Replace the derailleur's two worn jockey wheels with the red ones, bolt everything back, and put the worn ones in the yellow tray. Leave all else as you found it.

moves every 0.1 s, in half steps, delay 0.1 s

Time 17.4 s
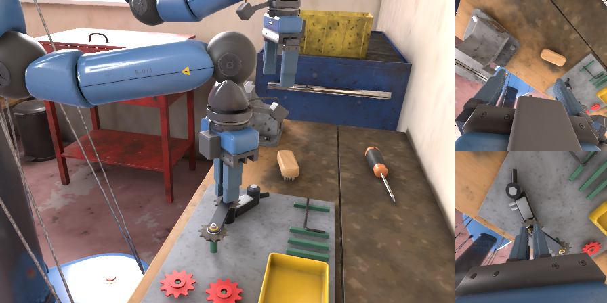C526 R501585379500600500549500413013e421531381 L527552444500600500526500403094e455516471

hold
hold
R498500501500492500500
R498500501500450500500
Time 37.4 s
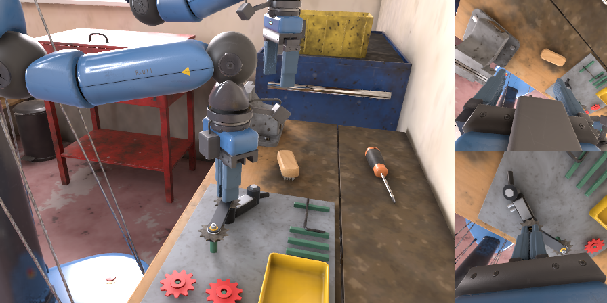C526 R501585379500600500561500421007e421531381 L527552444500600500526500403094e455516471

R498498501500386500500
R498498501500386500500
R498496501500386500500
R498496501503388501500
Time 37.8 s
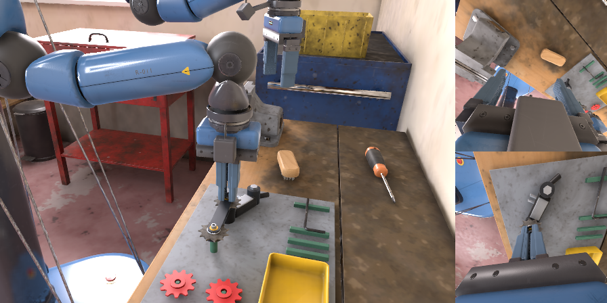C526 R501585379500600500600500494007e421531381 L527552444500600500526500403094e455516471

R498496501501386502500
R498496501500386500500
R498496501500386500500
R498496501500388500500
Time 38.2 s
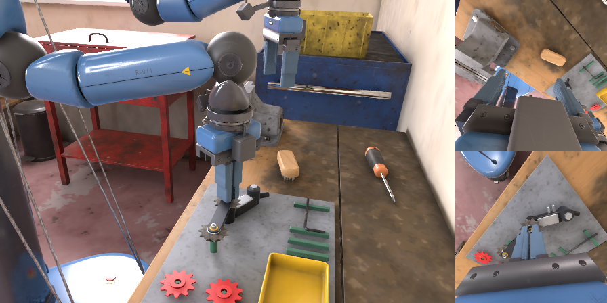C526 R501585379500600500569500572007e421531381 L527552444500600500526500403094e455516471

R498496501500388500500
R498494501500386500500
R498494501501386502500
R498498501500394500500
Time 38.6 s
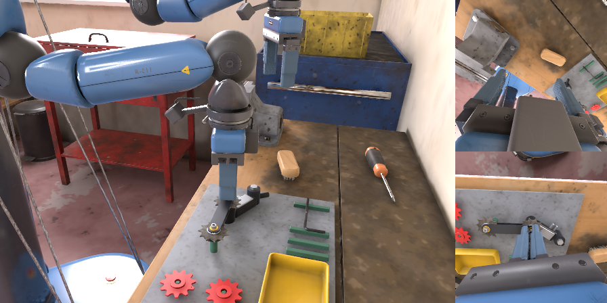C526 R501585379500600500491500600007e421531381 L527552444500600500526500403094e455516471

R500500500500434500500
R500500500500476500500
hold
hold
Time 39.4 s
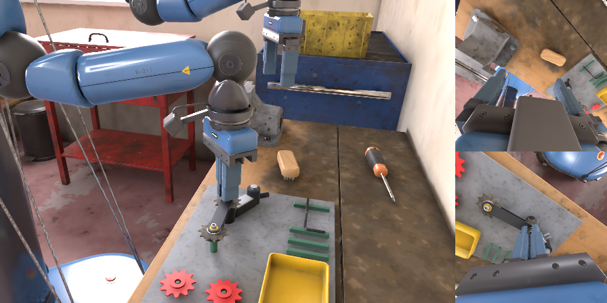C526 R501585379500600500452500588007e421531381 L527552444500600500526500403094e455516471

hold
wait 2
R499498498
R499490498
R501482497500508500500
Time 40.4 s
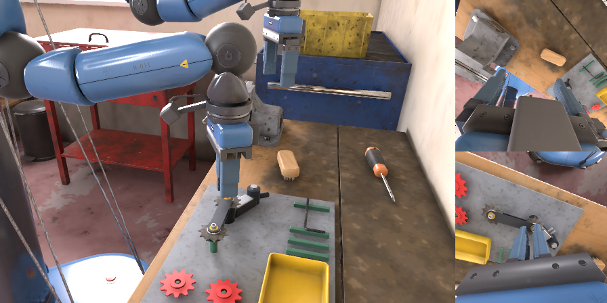C526 R500582377500600500482500598013e421531381 L527552444500600500526500403094e455516471

R494500478500614500500
R494500478500614500500
R495498477500616500500
R494498478500616500500
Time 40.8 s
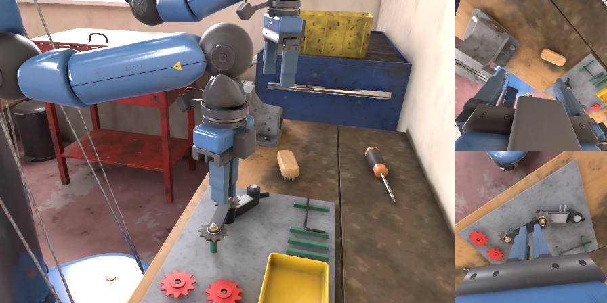C526 R499582372500600500563500578013e420532380 L527552444500600500526500403094e455516471

R494498478500614500500
R494500478500614500500
R494500478500616500500
R494498478500616500500
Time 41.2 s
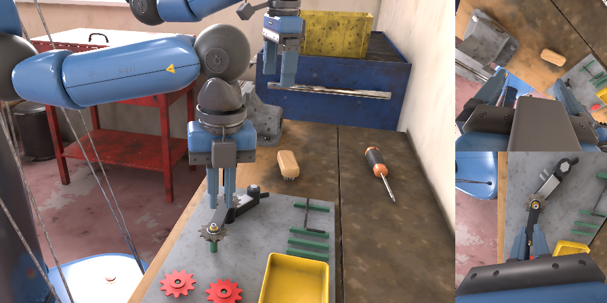C526 R498582367500600500600500502013e419532379 L527552444500600500526500403094e455516471

R494498478498616501500
R494500478498616501500
R495500480500614500500
R495498480500608500500
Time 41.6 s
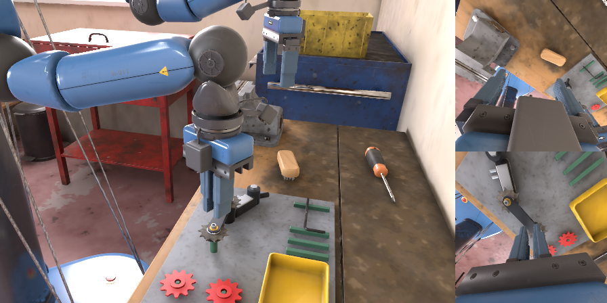C526 R497582362500600500565500424013e419532378 L527552444500600500526500403094e455516471

R496498481500590500500
R497498488500566500500
R499500494500536500500
hold
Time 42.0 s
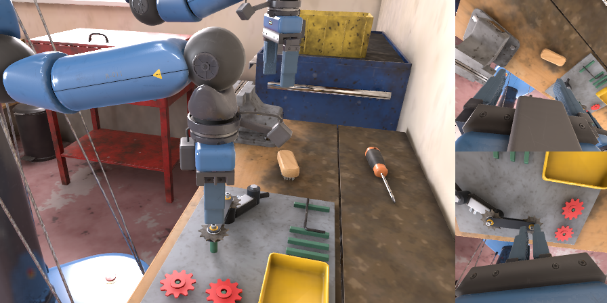C526 R496581359500600501503501400013e419532377 L527552444500600500526500403094e455516471

hold
hold
R498502501
R498508501
R500514500
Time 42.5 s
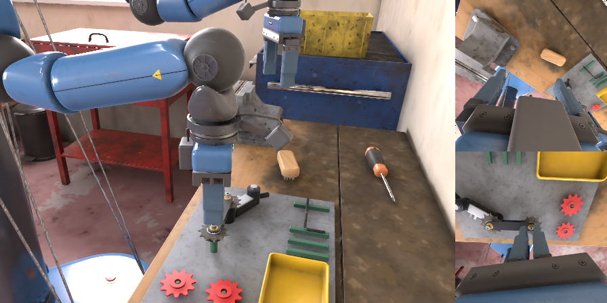C526 R496582358500600500498500400013e419532377 L527552444500600500526500403094e455516471

R500514500
R500512500
R500510500497500499487
R500506500
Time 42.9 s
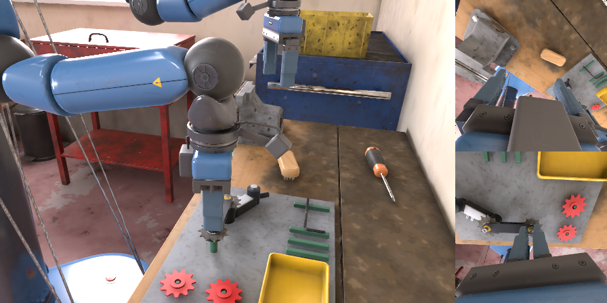C526 R496585358500600500499500400013e418532377 L527552444500600500526500403094e455516471

R498502501500500500500
hold
hold
hold
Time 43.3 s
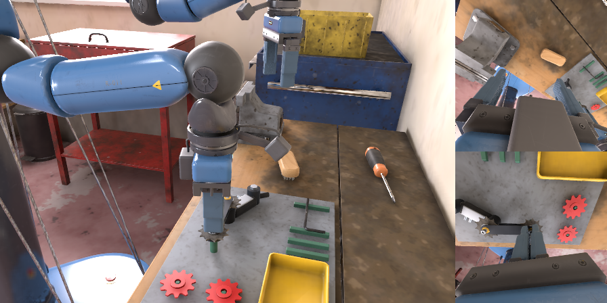C526 R496586358500600499498499400007e418532378 L527552444500600500526500403094e455516471

R498498501500492500500
R498498501500450500500
R498498501500406500500
R498498501501386502500
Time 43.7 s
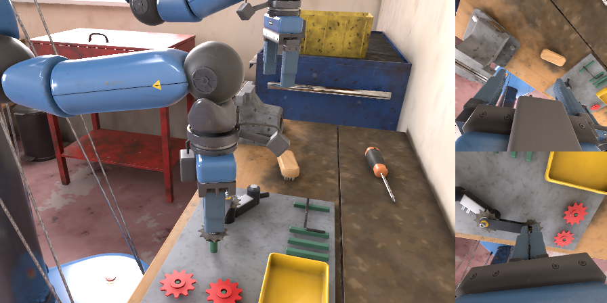C526 R496586358501600499524499403007e418532378 L527552444500600500526500403094e455516471

R498498501501382502500
R498498501500380500500
R498498501500382500500
R498498501501382502500
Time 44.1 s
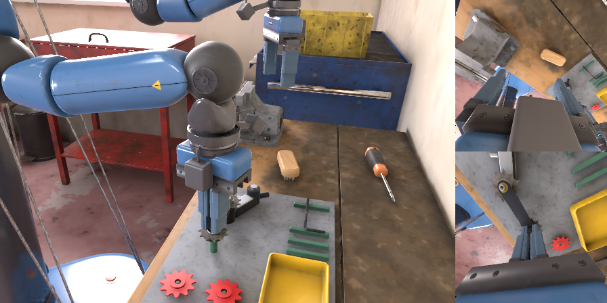C526 R496586358501600500591499458007e418532378 L527552444500600500526500403094e455516471

R498498501501382502500
R498498501500382500500
R498498501500380500500
R498498501501380502500
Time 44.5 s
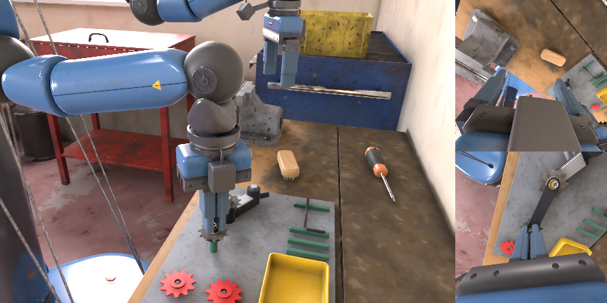C526 R496585358501600500590500544007e418532378 L527552444500600500526500403094e455516471

R498498501501382502500
R498498501500382500500
R498498501500382500500
R498498501500380500500
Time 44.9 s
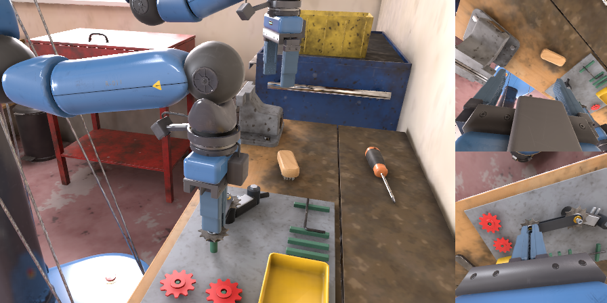C526 R496585358500600500521500598007e418532377 L527552444500600500526500403094e455516471

R498498501500380500500
R498498501500382500500
R498498501501382502500
R498498501500382500500
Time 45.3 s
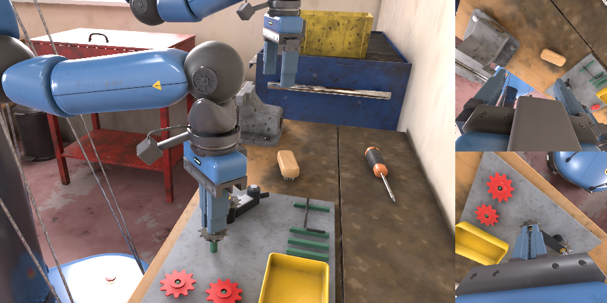C526 R496585358500600500437500577007e418532377 L527552444500600500526500403094e455516471

R498498501500382500500
R498498501500382500500
R498498501500382500500
R498498501500380500500
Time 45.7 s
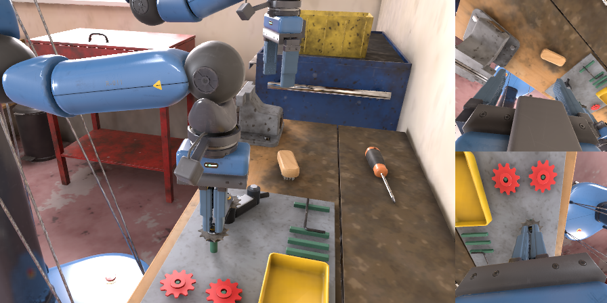C526 R496585358500600500400500499007e418532377 L527552444500600500526500403094e455516471

R498498501500382500500
R498498501500382500500
R498498501500390500510
R498498501500430500506
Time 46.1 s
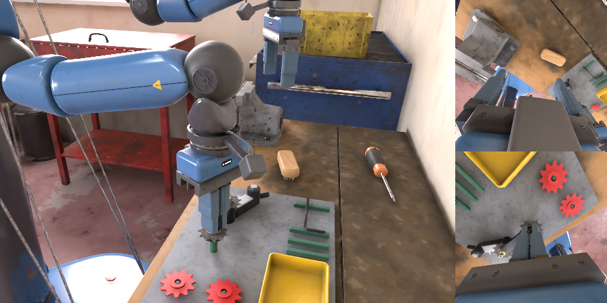C526 R496585358500600500438500422007e418532377 L527552444500600500526500403094e455516471

hold
hold
R500498500500500500500
hold
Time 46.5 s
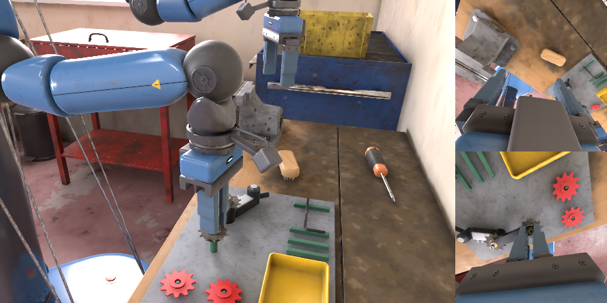C526 R496585359500600500455500411013e418532378 L527552444500600500526500403094e455516471

hold
hold
R500500500
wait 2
R500500500500550500500
R500500500500600500500
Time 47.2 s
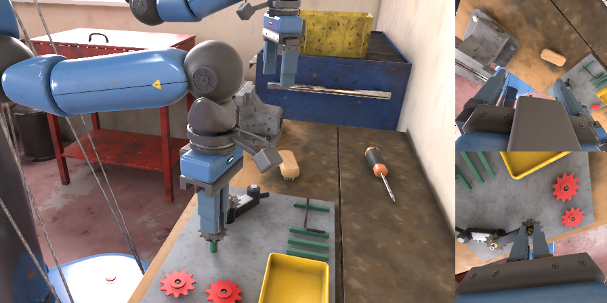C526 R496585358500600500451500413013e418532377 L527552444500600500526500403094e455516471

R500500500500618500500
R500500500500618500500
R500498500500618500500
R498498501500618500500
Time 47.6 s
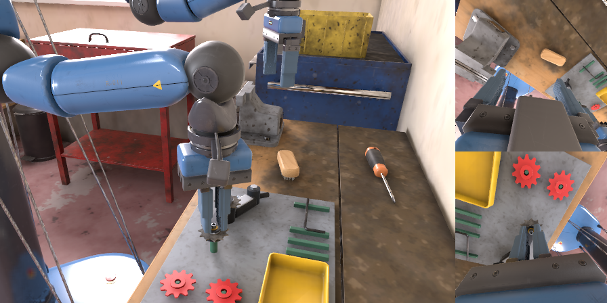C526 R496585358500600500402500482013e418532377 L527552444500600500526500403094e455516471

R498500501500618500500
R500500500500618500500
R500500500500620500500
R500500500500620500500
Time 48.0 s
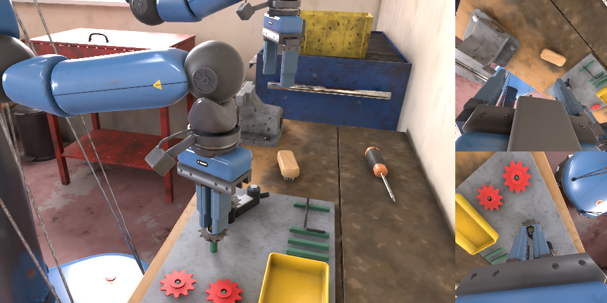C526 R496585358500600500425500566013e418532377 L527552444500600500526500403094e455516471

R500500500500618500500
R500500500500618500500
R498500501500618500500
R498498501500618500500
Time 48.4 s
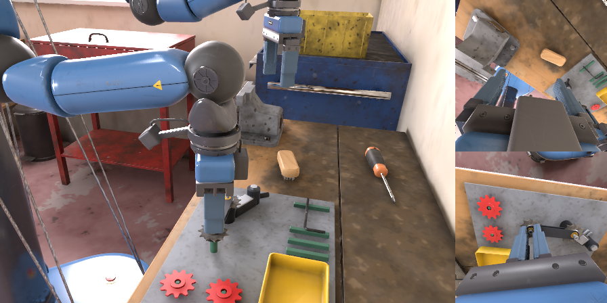C526 R496585358500600500505500600013e418532377 L527552444500600500526500403094e455516471

R500498500500618500500
R500500500500620500500
R500500500500620500500
R500500500500618500500
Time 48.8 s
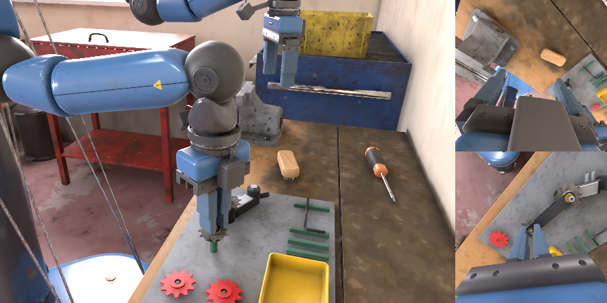C526 R496585359500600500581500559013e418532377 L527552444500600500526500403094e455516471

R500500500500618500500
R500500500500618500500
R499498498500620500500
R499498498499618498500
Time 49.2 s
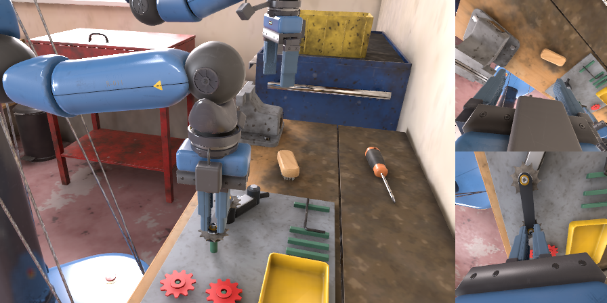C526 R496585358500600500596500473013e418532377 L527552444500600500526500403094e455516471

R498500501499618498500
R499500503500618500500
R500500500500618500500
R500500500500610500487
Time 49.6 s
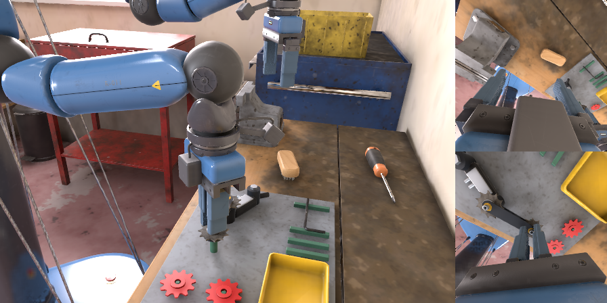C526 R496585358500600500539500408013e418532378 L527552444500600500526500403094e455516471

R500500500500570500500
hold
hold
R500498500500500500500
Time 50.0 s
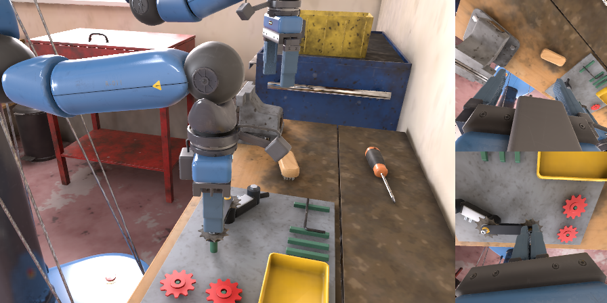C526 R496586358500600500498500400007e418532377 L527552444500600500526500403094e455516471

hold
R500498500500492500500
R500498500500450500500
R500498500500406500500
R500498500500386500500
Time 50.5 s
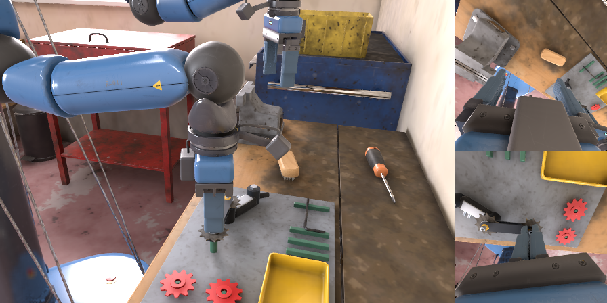C526 R496586358500600500514500401007e418532377 L527552444500600500526500403094e455516471

R500498500500382500500
R500498500500382500500
R500498500500380500500
R498498501502380499500
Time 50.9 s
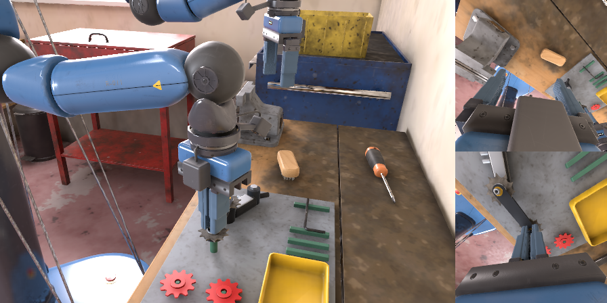C526 R496586358500600500585500447007e418532377 L527552444500600500526500403094e455516471

R498498501502382499500
R498498501500382500500
R498498501498382501500
R500498500498382501500
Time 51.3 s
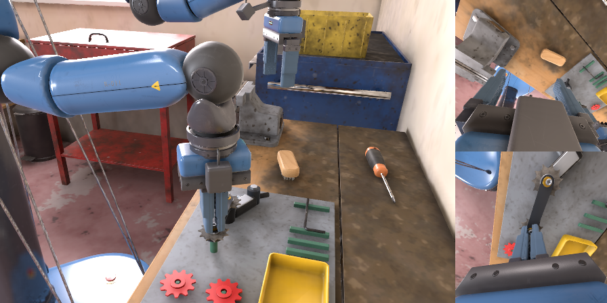C526 R496586358501600500594499534007e418532377 L527552444500600500526500403094e455516471

R500498500501380502500
R500498500501382502500
R498498501500382500500
R498498501500382500500
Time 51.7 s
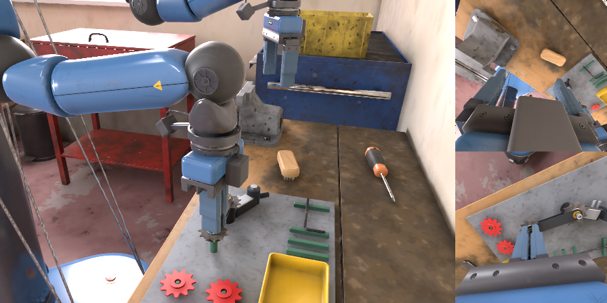C526 R496585358500600500532500595007e419532377 L527552444500600500526500403094e455516471

R498498501500382500500
R498498501500380500500
R498498501500380500500
R498498501500382500500
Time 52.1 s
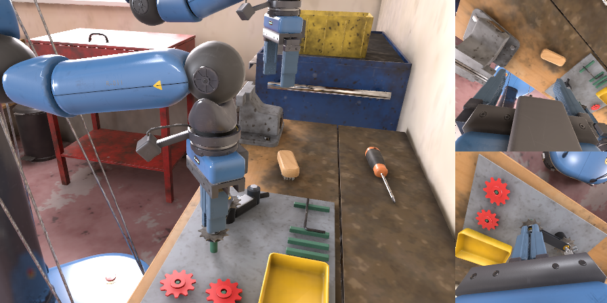C526 R496585358500600500446500584007e418532377 L527552444500600500526500403094e455516471

R498498501500382500500
R500498500500382500500
R500498500501382502500
R500498500500382500500
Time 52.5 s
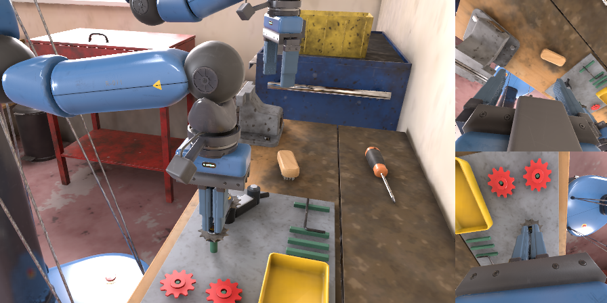C526 R496585358500600500401500510007e418532377 L527552444500600500526500403094e455516471

R500498500500382500500
R498498501500382500500
R498498501500390500510
R498498501500430500506
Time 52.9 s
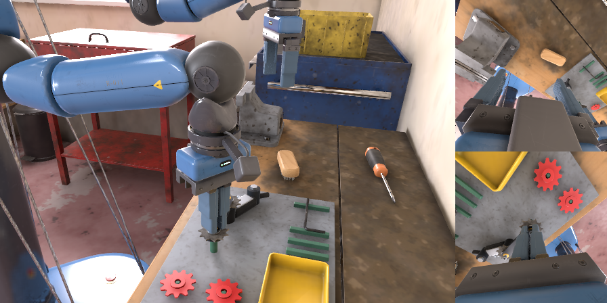C526 R496585358500600500430500429007e418532377 L527552444500600500526500403094e455516471

hold
hold
hold
hold
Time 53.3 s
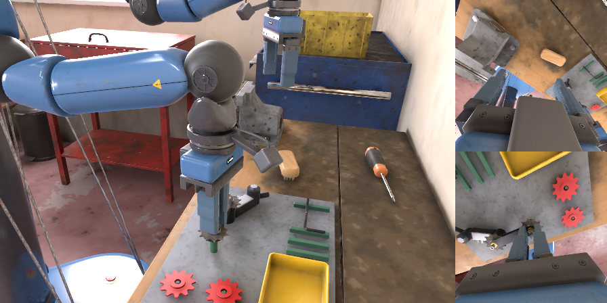C526 R496585358500600499455500411013e418532378 L527552444500600500526500403094e455516471

hold
hold
R500500500500550500500
R500500500500598500500
R500500500500616500500
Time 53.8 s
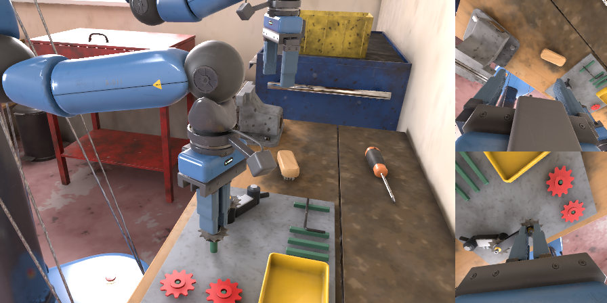C526 R496585358500600500433500425013e418532377 L527552444500600500526500403094e455516471

R500500500500618500500
R500500500500618500500
R500500500500618500500
R500498500500620500500
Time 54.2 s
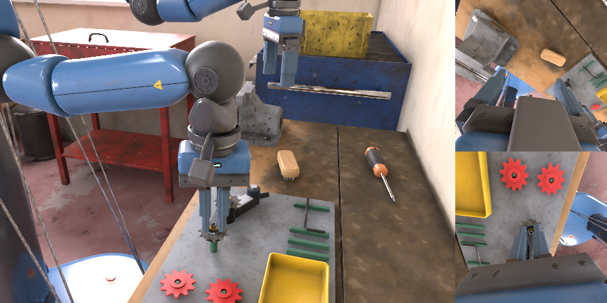C526 R496585358500600500400500504013e418532377 L527552444500600500526500403094e455516471

R500498500500620500500
R500500500500618500500
R498500501500618500500
R498500501500618500500
